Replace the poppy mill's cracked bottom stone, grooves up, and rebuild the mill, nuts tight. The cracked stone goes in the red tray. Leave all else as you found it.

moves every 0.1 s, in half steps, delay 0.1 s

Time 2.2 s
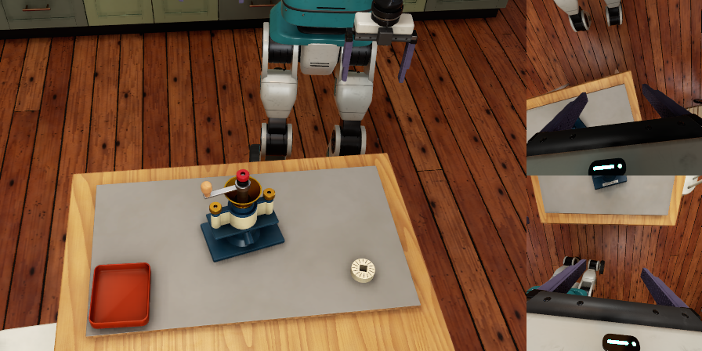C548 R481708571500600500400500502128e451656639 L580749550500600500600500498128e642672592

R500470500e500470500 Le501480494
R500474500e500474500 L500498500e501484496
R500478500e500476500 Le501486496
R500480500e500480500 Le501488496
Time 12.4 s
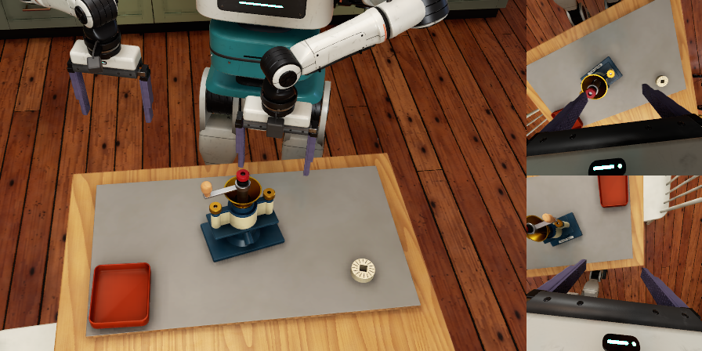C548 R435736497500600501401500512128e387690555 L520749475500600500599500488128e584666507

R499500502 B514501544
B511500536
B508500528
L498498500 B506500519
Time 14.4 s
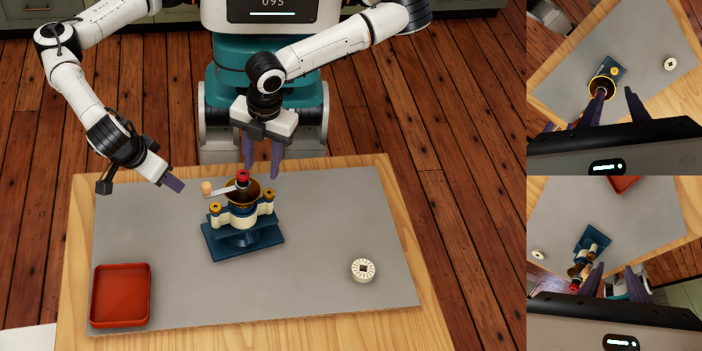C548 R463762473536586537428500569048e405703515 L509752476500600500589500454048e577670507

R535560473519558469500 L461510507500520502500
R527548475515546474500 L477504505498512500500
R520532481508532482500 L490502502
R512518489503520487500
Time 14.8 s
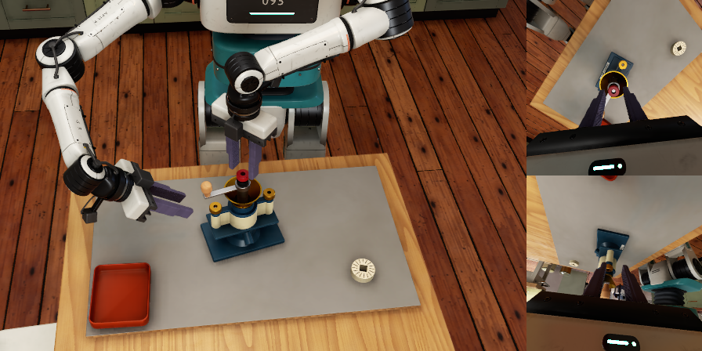C548 R470775468566569529461499592036e403715518 L501754477500600500582500442041e569672506

R505506495501510494500 L500500500
R502502500
hold
hold
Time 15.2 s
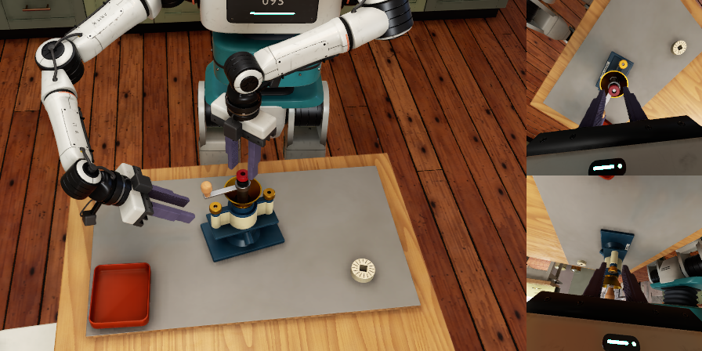C548 R472776467571566525467500594036e402717520 L501754477500600500582500443041e569672506

R505506503 L500502500500510500500
R513514505 L500504500500522500500
R527526508 L500506500502536500500
R538534512 L500508500500544500500
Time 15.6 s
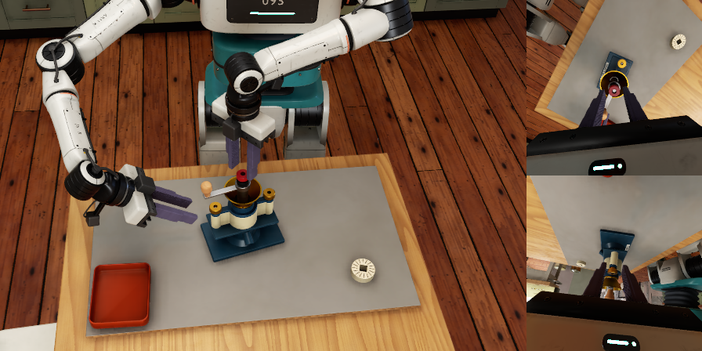C548 R474778467571566525467500594036e402718521 L501754477500600500575500433041e569673506

R542540515 L500512500500538502500
R543542517 L500514500500526500500
R538536514 L500518500500514500500
R529528512e507506496 L500518500500504500460
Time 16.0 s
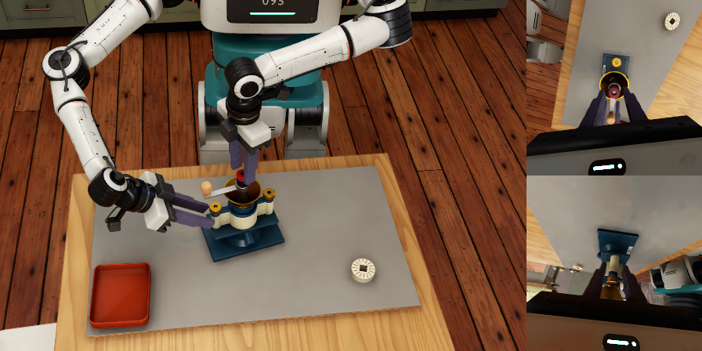C548 R483787471571566525467500594036e404722520 L501757477500600500555500417041e570676505

R520520508 L502512500
R515512505500500500464
R509508502
R502502501
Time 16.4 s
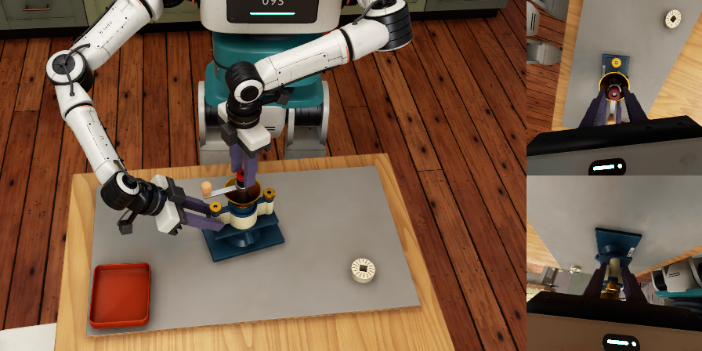C548 R487791472571566525467500594036e406724519 L501759477500600500555500416035e570677504

hold
hold
hold
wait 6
L500500500500454500500
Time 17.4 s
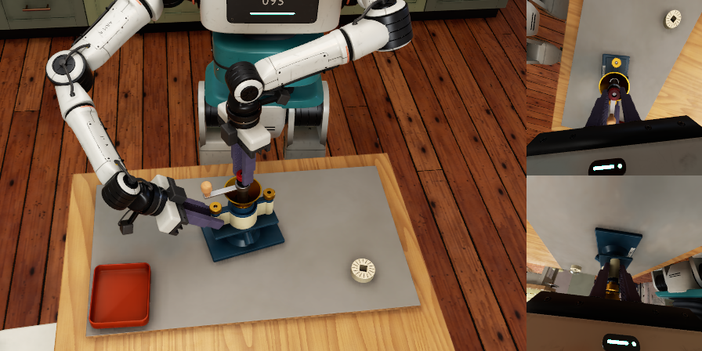C548 R488791472571566525467500594022e406724519 L501759477500600500555500416026e570677504

L500500500500408500500e492478508
L500500500500392500500
L500500500500392500500
L500500500500392500500
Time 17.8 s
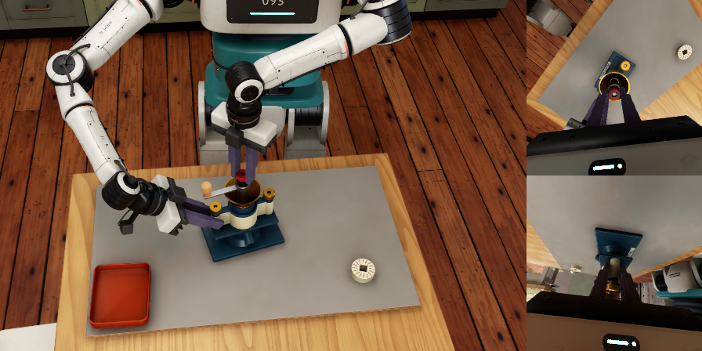C548 R488791472571566525467500594022e406724519 L501759477500600500585500448026e569674505

L500500500500392500500e488478509
L500500500500392500500
L502500500500394500500
L502500500500394500500e484478512
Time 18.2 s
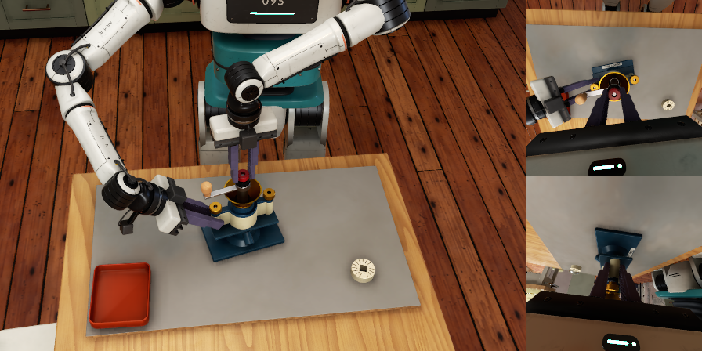C548 R488791472571566525467500594022e406724519 L501759477500600500593500538026e566670507

L502500500500392500500
L502500500500392500500
L502500500500392500500
L502500500500392500500e489490507
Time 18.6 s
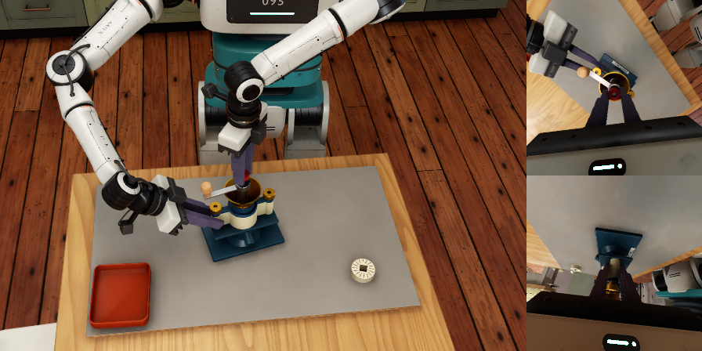C548 R488791472571566525467500594022e406724519 L501759477500600500536500593026e563665510

L502500500500392500500e500500500
L502500500500392500500e500500500
L502500500500394500500e500500500
L502500500500394500500e501500498
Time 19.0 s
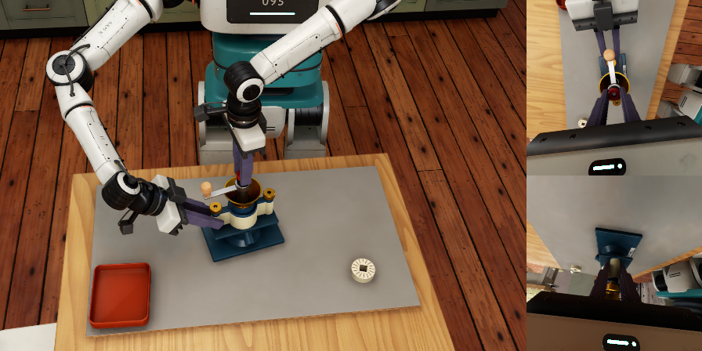C548 R488791472571566525467500594022e406724519 L501759477500600500455500589026e562664511

L502500500500392500500e498498500
L502500500500392500500e500500500
L500500500500392500500e503504497
L500500500500392500500e502500500
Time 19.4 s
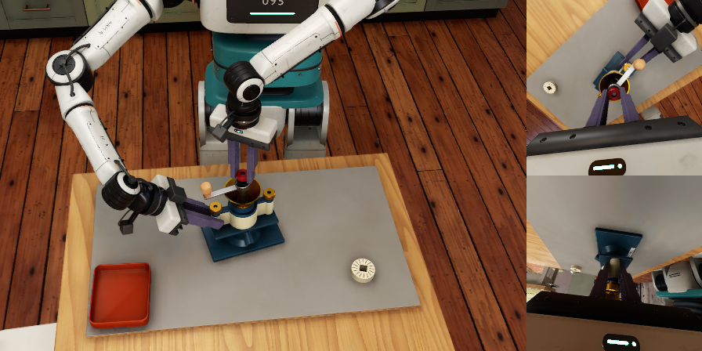C548 R488791472571566525467500594022e406724519 L501759477500600500404500528026e562663511

L500500500500394500500e502500500
L500500500500394500500e500498502
L500500500500392500500e500498502
L500500500500392500500e500500500
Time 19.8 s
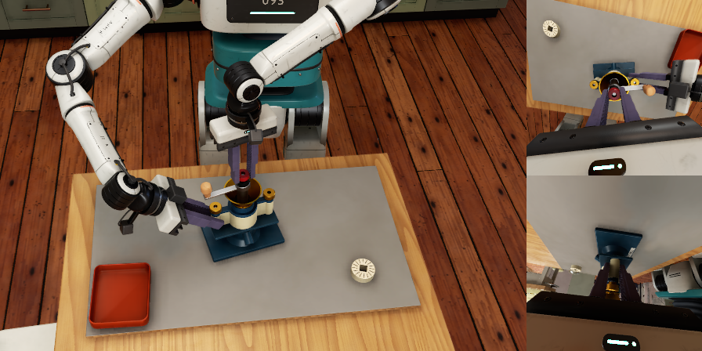C548 R488791472571566525467500594022e406724519 L501759477500600500409500458026e562663511

L500500500500392500500e499496502
L500500500500392500500
L500500500500400500500
L500500500500438500500
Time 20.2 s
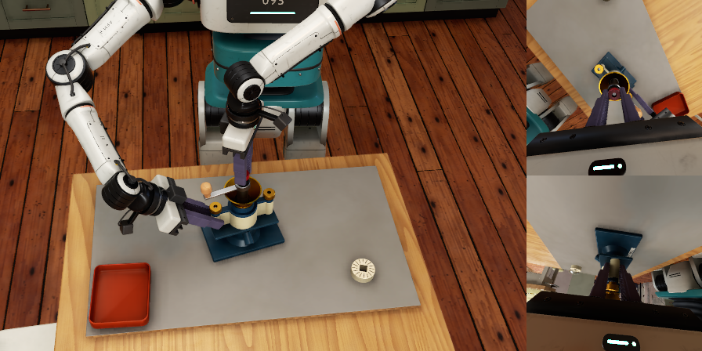C548 R488791472571566525467500594022e406724519 L501759477500600500480500402026e561662512

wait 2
L500500500500500500500
L500500500500500500511
L500500500500498500500
L500500500500504500500
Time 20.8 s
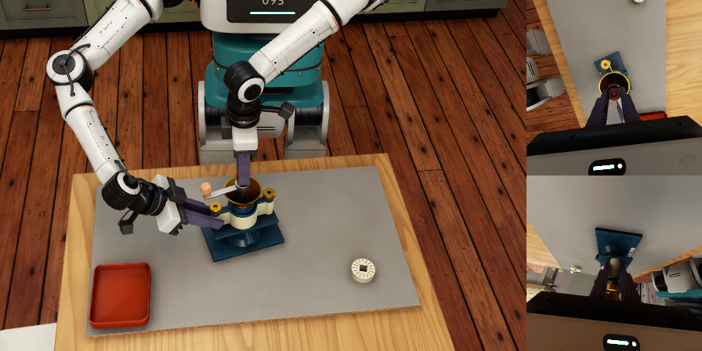C548 R488791472571566525467500594022e406724519 L501759477500600500507500400026e559661513

L500500500500542500500
L500500500500582500500
L500500500500600500500
L500500500500602500500
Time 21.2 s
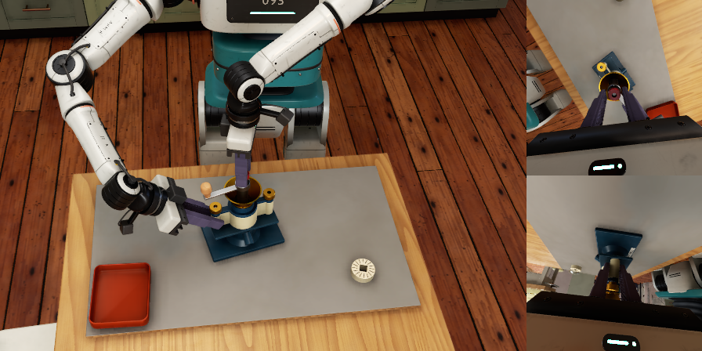C548 R488791472571566525467500594022e406724519 L501759477500600500485500401037e561662512

L498500500500604500500
L500500500500604500500
L500500500500604500500
L500500500500604500500
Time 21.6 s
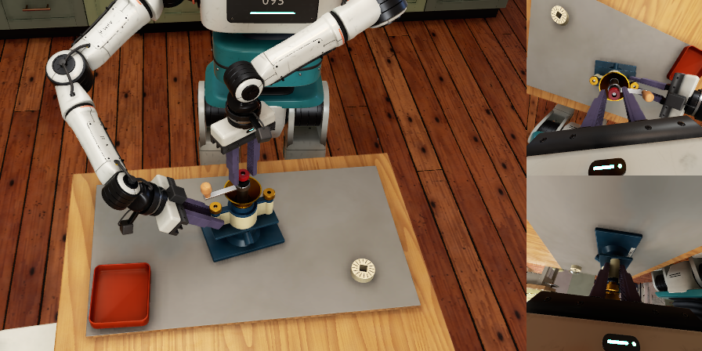C548 R488791472571566525467500594022e406724519 L501759477500600500414500449037e565668508

L500500500500602502500
L499500502500602502500
L499500502500604500500
L500500500500604500500
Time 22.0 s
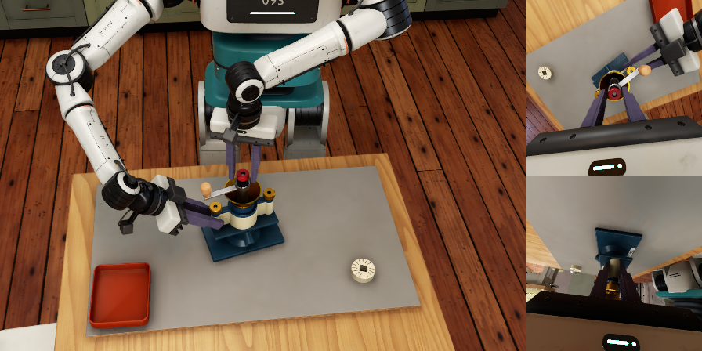C548 R488791472571566525467500594022e406724519 L501759477499600500403499526037e568673506

L500500500500604500500e505514495
L500500500500604500500
L498500500500604500500
L500500500500604500500
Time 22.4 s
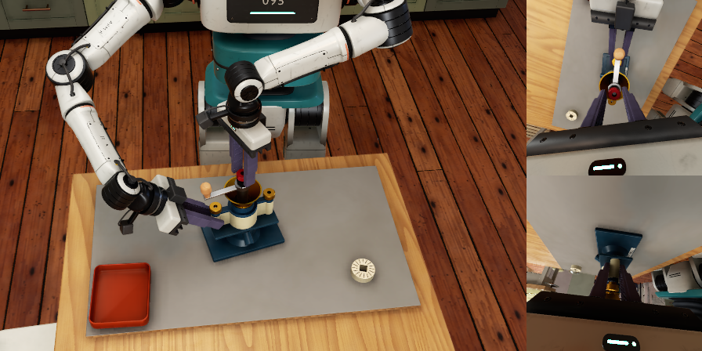C548 R488791472571566525467500594022e406724519 L501759477500600500452500588037e569676504

L500500500500604500500
L500500500500602500500
L500500500500602500500
L500500500500604500500e501510498
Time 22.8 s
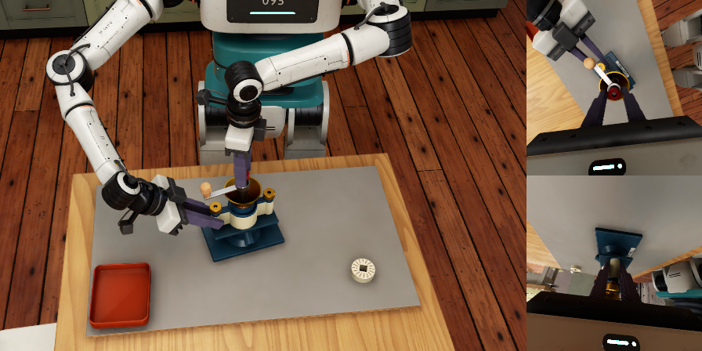C548 R488791472571566525467500594022e406724519 L501759477500600500529500596037e571681503

L500502502500604500500
L498500500500604500500
L500500500500604500500
L500500500500604500500
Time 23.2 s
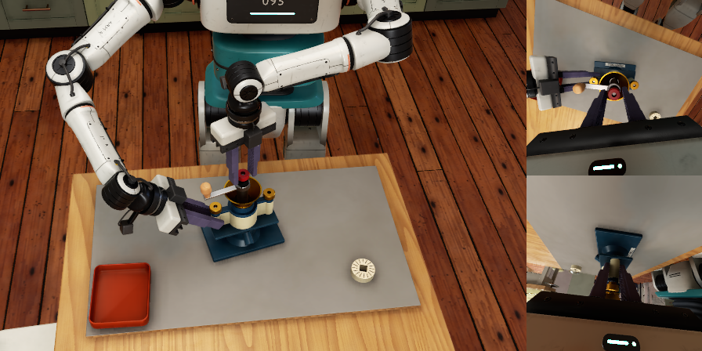C548 R488791472571566525467500594022e406724519 L501759477500600500589500546037e571683502

L500500500500604500500
L500500500500604500500
L500500502500602500500e502502500
L500500500500596500463
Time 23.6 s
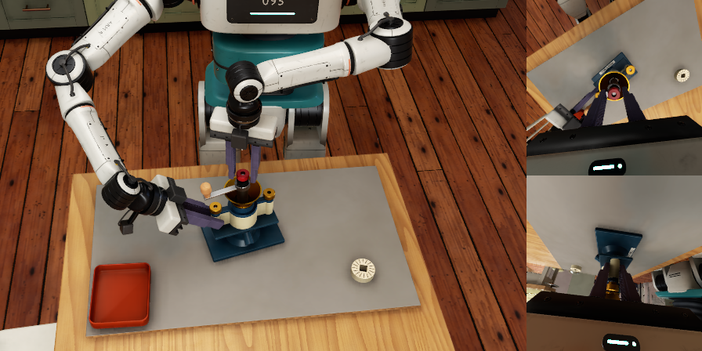C548 R488791472571566525467500594022e406724519 L501759477500600500595500469037e572687502

L500498500500564500500
L500500500500528500500
hold
L500500500500494500500
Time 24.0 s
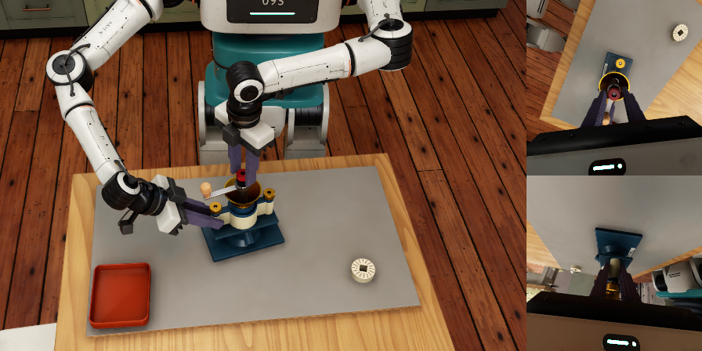C548 R488791472571566525467500594022e406724519 L501759477499600500569501427037e572687502

L500500500500454500500
L500500500500412500500
L500500500500396498500
L500500500500392498500
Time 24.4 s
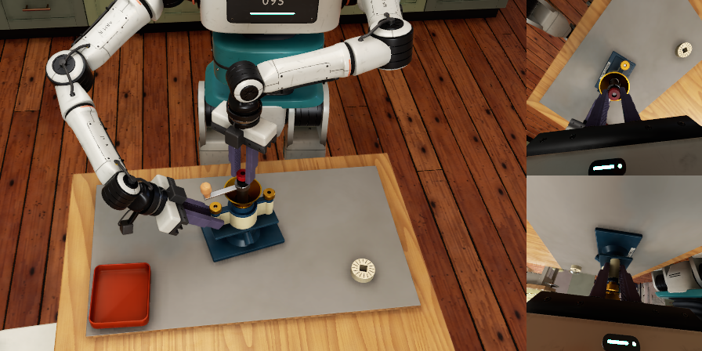C548 R488791472571566525467500594022e406724519 L501759477499600500589501454026e572686502

L500500500500392500500
L500500500500392500500
L500500500502392500500e493482504
L500500500502392500500
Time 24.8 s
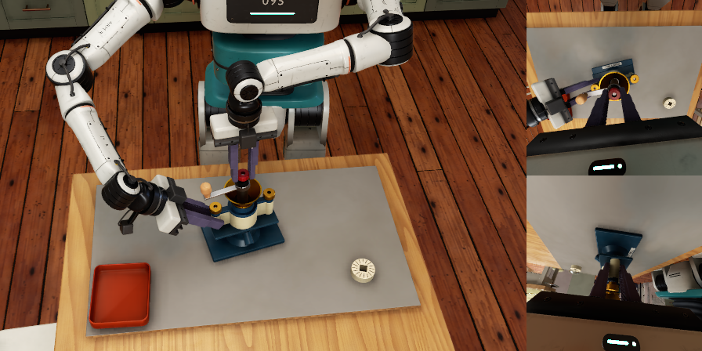C548 R488791472571566525467500594022e406724519 L501759477499600500594501535026e572684502

L500500500502392500500
L502500500502392500500
L502500500502392500500
L502500500502392500500
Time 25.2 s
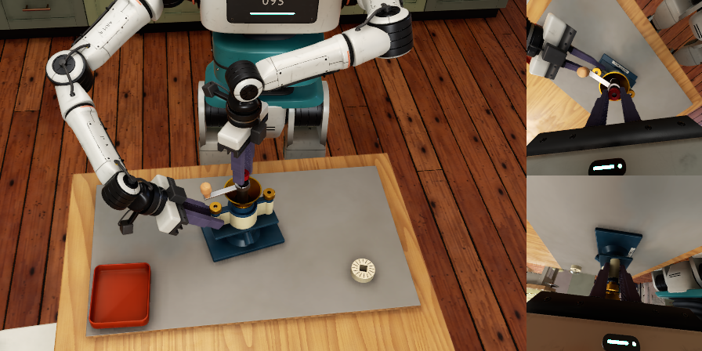C548 R488791472571566525467500594022e406724519 L501759477500600500538501593026e571680503

L502500500502392500500
L502500500502392500500e494478508
L502500500502392500500
L502500500502392500500
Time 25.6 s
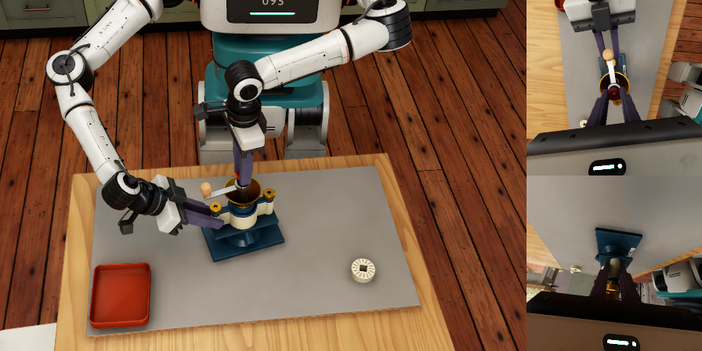C548 R488791472571566525467500594022e406724519 L501759477500600500458500591026e570677504

L500500500500392500500
L500500500500392500500
L500500500500392502500
L500500500500392500500
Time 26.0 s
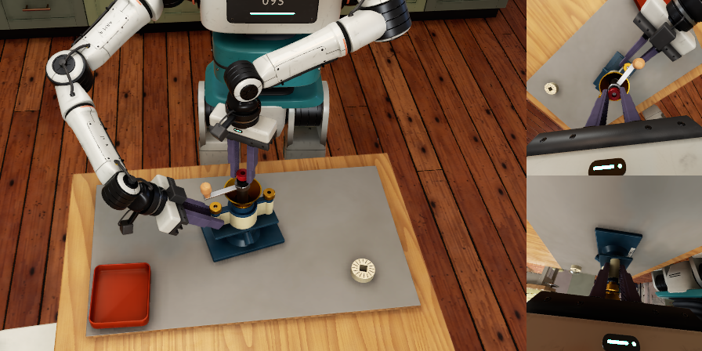C548 R488791472571566525467500594022e406724519 L501759477500600500405500530026e568673506

L500500500500392500500
L500500500500392500500e489476513
L500500500500392500500
L500500500500394500500
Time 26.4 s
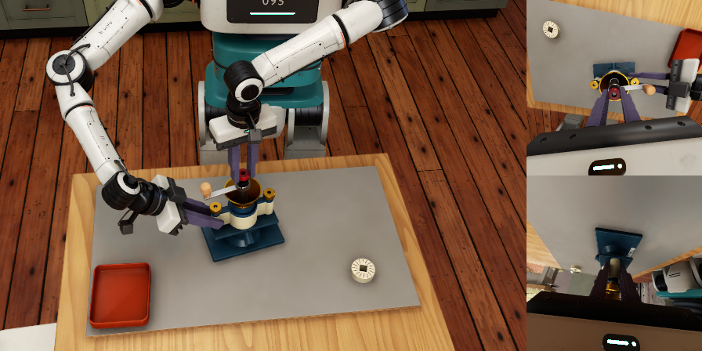C548 R488791472571566525467500594022e406724519 L501759477500600500414500449026e565668508

L500500500500394500500
L500500500500392500500
L500500500500392500500
L500500500500400500500
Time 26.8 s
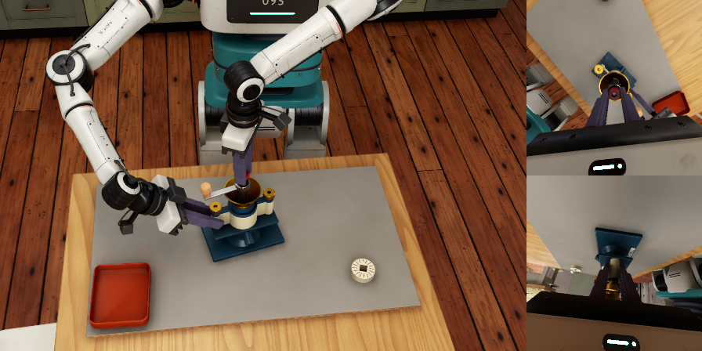C548 R488791472571566525467500594022e406724519 L501758477500600500468500405026e562663511

L500500500500438500500
hold
hold
L500500500500500500500
